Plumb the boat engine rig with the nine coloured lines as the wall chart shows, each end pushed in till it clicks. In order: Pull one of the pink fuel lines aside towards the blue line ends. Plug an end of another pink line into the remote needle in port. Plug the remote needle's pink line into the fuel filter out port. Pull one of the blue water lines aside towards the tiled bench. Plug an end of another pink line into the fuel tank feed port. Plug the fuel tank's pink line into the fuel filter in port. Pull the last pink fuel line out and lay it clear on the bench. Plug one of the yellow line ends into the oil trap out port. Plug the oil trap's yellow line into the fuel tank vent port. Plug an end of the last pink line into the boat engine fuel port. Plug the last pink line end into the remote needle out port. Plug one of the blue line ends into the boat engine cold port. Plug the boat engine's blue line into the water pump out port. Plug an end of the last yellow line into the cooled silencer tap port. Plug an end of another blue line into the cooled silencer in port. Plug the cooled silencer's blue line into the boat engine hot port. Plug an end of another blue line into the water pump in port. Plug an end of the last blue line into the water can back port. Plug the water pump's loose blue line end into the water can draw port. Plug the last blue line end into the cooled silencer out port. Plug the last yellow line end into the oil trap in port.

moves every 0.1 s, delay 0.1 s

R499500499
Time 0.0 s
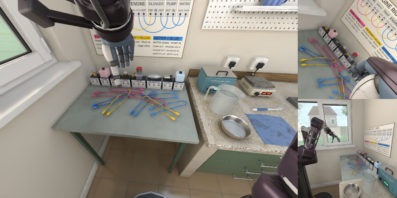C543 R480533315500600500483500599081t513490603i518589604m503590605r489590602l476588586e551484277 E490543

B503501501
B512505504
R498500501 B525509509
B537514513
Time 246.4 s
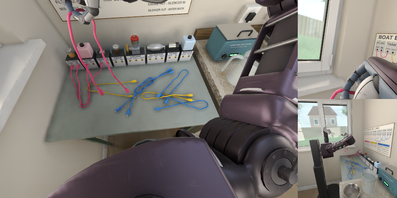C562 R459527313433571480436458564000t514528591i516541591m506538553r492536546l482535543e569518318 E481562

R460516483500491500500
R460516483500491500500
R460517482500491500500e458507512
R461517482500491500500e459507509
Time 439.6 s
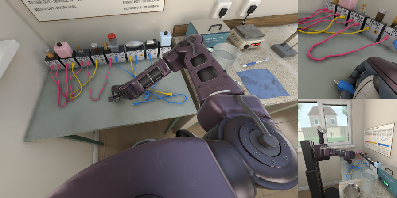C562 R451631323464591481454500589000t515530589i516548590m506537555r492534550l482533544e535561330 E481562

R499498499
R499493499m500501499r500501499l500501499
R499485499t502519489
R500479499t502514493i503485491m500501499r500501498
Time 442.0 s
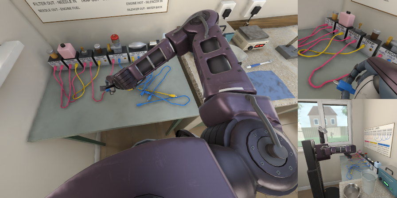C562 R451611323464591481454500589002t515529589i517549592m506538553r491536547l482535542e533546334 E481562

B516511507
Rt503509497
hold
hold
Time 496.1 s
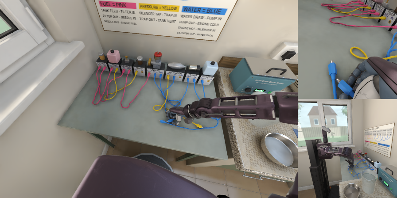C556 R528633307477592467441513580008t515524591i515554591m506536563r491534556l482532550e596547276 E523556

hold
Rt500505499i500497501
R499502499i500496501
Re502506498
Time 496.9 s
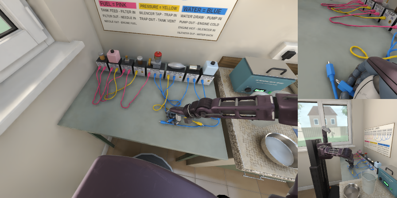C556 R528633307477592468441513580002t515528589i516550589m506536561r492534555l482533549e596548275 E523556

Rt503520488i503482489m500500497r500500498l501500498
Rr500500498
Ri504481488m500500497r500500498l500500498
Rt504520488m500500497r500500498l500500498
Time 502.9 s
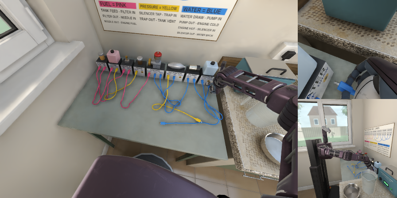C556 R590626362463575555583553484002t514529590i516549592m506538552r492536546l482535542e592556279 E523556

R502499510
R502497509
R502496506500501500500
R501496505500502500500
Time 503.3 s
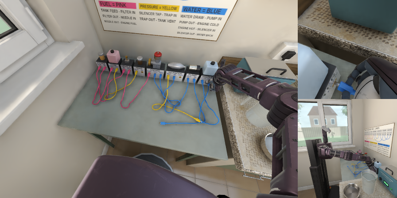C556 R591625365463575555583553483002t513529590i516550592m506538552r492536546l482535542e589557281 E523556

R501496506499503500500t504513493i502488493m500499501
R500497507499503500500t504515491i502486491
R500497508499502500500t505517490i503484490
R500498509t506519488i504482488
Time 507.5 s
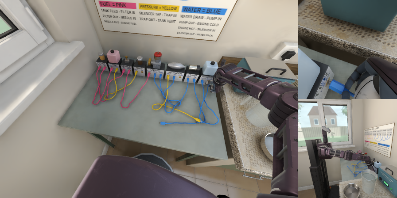C556 R591626362464578552582553477000t514529590i516545591m506538553r492534548l482534543e590557281 E523556

R499495505t502512493
R499495508i502488493r500501499
R500496510
R500498512
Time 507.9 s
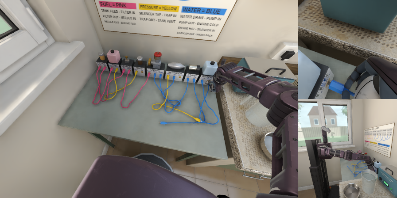C556 R591625363465578552582553477000t514530590i516545592m506538553r492535547l482535543e589557283 E523556

R500498512
R499500509
hold
hold
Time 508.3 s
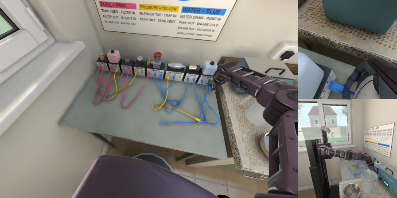C556 R591625365465578552582553477000t514530590i516545592m506538553r492535547l482535543e588557284 E523556

R499499504r500501500
R499499500500500500500t502508496i501493495m500499502r500500501l500500501
R499499500t501500499i500502499m500499505r500499503l500499502
R499497499t501495501i499509500m500498506r500498507l501498506
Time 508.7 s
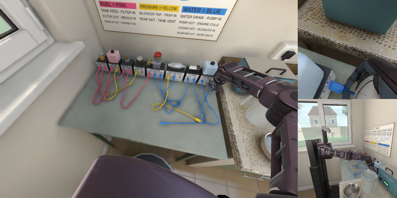C556 R591625363465578552582553477000t514530590i516545592m506537554r492536548l482535543e588557282 E523556

R501491495t501493501i499510500m499500504r500499504l500499504
R501485489500499500500t501493501m499500505r500500502
R493482481500492498500t500497500r500500502l500500501
R483483475499484495500i500500501m500500503
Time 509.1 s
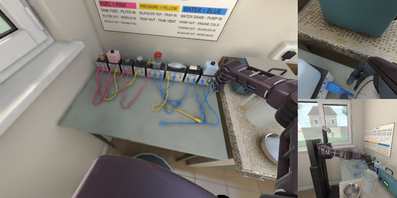C556 R592621360464578552582552478010t515523591i515555591m505537561r492534553l482534548e591554280 E523556

R472487471499476493500t500501500i500499500l500500501
R464491470499471492500i500499500r500500502l500500501
R459493470500468491500r500500501
R458494470501468491500l501499501
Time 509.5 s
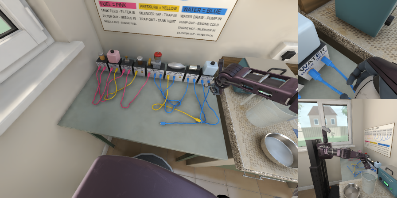C556 R578616347457583535590542512009t514524590i515555592m505537562r492534555l482533549e600546271 E523556

R459496469502468491500e508489488
R459498468503467492500e507490489
R458498469504467492500
R458499470505468493500
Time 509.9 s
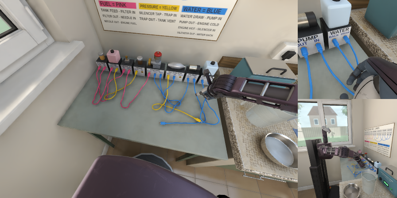C556 R562615335455587519580530552009t515524590i515555592m505537562r492534555l482533550e603542267 E523556

R458500470506468494500
R458501469506468494500
R460503469507469495500
R461505470507470496500
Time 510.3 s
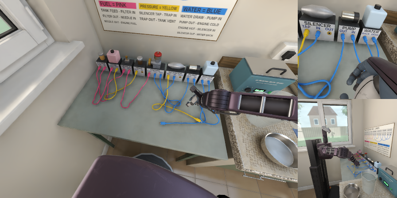C556 R548615324457590509556519581009t515524590i515555592m505537562r492534555l482533550e604543265 E523556

R464507473507472497500e503518497
R467509476506474498500e503525495
R470510478506477499500e503528494
R471510478506478499500e501525496
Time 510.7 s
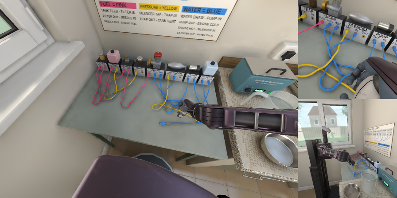C556 R533619312459591500518508598009t515524590i515555592m505537562r492534555l482533550e605553264 E523556

R471510478506478500500e501529493
R473509480506479500500e501528492
R482506487504486500500e501519494
R492502494502494500500e501507497
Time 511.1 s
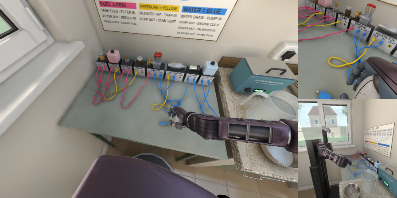C556 R524623304460592496492500600009t515524590i515555592m505537562r492534555l482533550e604563262 E523556

Re501502498
hold
hold
R492510499500498500500e497515502
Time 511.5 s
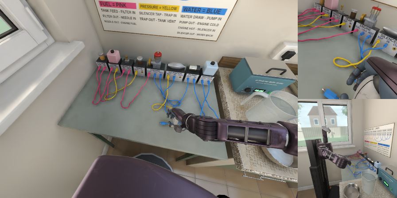C556 R523623304460591496491500600009t515524590i515555592m505537562r492534555l482533550e605563261 E523556

R486519498500497500500e494526503
R485523498500497500500e492528503
R490519500500498500500e494519501
R494516500e496516498
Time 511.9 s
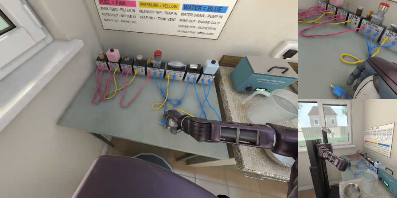C556 R519627303460591495487500599009t515524590i515555592m505537562r492534555l482533550e602569262 E523556

R498513500e498513495
R500508499
hold
hold
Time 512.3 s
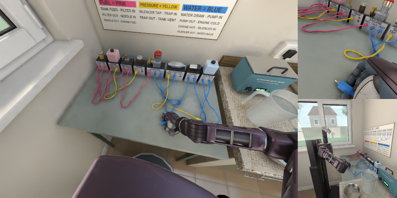C556 R518632303460591495486500599008t515525590i515555591m505537562r492534555l482533550e601574262 E523556

R499502500t499499501
hold
Rt499504501i500496501
R499503500e500505497
Ri500495500e501507495
Rt499498500i500499500
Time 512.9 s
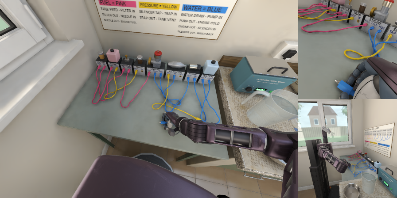C556 R518631303460591495486500599005t515527590i515552592m505537562r492534555l482533550e601575261 E523556

Rt500507496i501492496m500500499r500500499l500500499
Rt501515492i503485491m500500497r500500497l500500498
Rt502521488i504481487
Ri504483489m500500497l501500498
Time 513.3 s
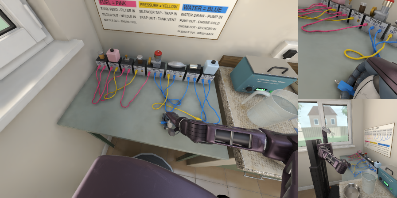C556 R518632303460591495486500599002t515528589i515549590m505537561r492534554l482533549e601575261 E523556

Rt502520489i503483489m500500497r500500498l501501498
Rr500500498
Rm500500497r500500498l500500498
Rr500500498l500500498
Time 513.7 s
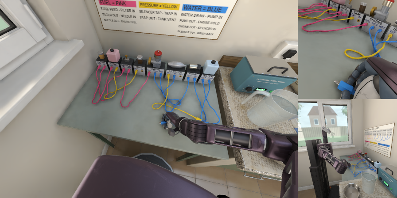C556 R518632303460591495486500599001t515529589i516549590m505537557r492534551l483534546e601575261 E523556

hold
Rm500500498r500500498l500500498
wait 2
R500500501t503519489m500501499r500501499l500501499
R500496501
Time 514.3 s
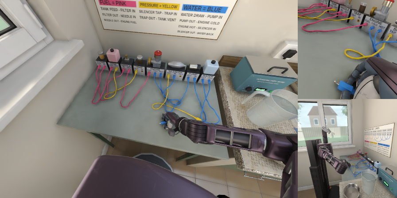C556 R518632303460591495486500599001t515529589i516549590m505537553r492534548l482533543e601575261 E523556

R499489501e503496499
R499481500t502515491i503485491r499501499l500501500
R499475499t502511495i502489495m500501499l500501499
R499470499t501508497i501492497
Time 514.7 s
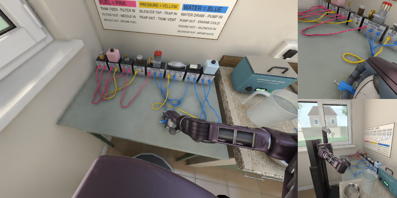C556 R518625303460591495487500599002t515529589i517549591m505538553r491535547l482535543e602572261 E523556

R499475500i500492496r500501499
R499486500t502509496
hold
hold
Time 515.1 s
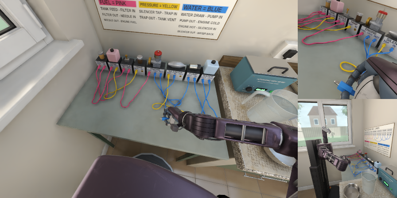C556 R518619303460591495487500599003t515528590i515549591m505539552r491536546l482535542e603568262 E523556

hold
hold
hold
R499501500
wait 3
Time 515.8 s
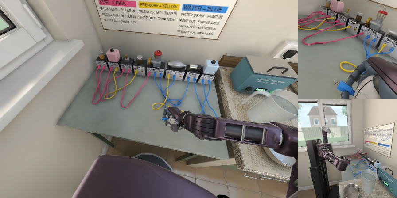C556 R518619303460591494486500599003t515528590i515549591m505539552r492536546l482535542e603568262 E523556

R506478504491506501500
R512455507482513502500
R516444511478518503500t502511494m500499501l500500501
R516448515478521504500t502513492i502490494
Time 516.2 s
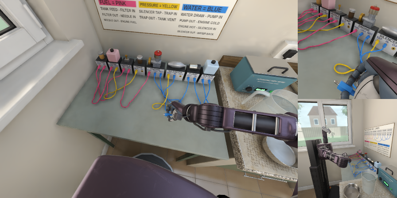C556 R521608305457589486497515599003t515528590i515549591m505539552r492536546l482535542e604560263 E523556

R516459524481525505500t503515491i503488493
R514473531484528504500t503517490i503486492e493475510
R512487538488530504500t503518489i504484491e490486514
R511495542490531503500t503520487i504482489e488492517
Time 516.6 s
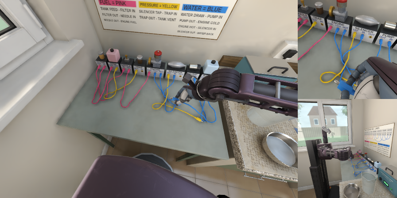C556 R528593317444581483533541585001t516529589i515549591m505538553r491536546l481535543e602544268 E523556

R511500544492531503500i504482488e487498518
R512501544493532503500t503521487i504481487
R512504542494532504500
R513506539495532504500
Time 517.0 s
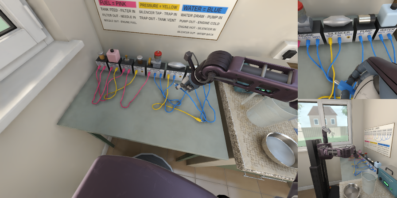C556 R533594335436577501563552558001t515530589i516549591m505538553r491536546l481535543e596544275 E523556

R513510537496532505500
R513515535497533505500
R512522532499531505500
R511529530499528504500
